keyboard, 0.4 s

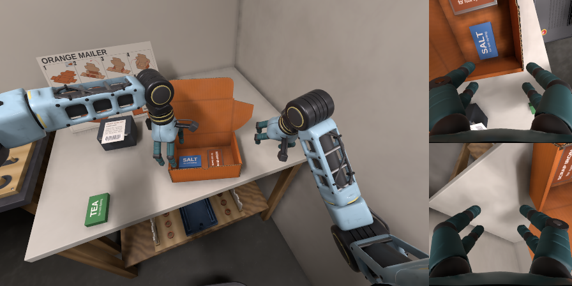R 178 429 403, -5 88 47, -98 -13 14, 58, tips 18 -37 131, 19 37 131, -19 37 131, -19 -37 131. L -133 446 365, 0 100 1, -13 1 -99, 76, tips 18 46 131, 19 -46 131, -19 -46 131, -19 45 131. Base. Head -6 48. Camera 565, 0 75 67, 100 0 0

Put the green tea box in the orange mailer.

R> x1 L> a80 r2 s51 e24
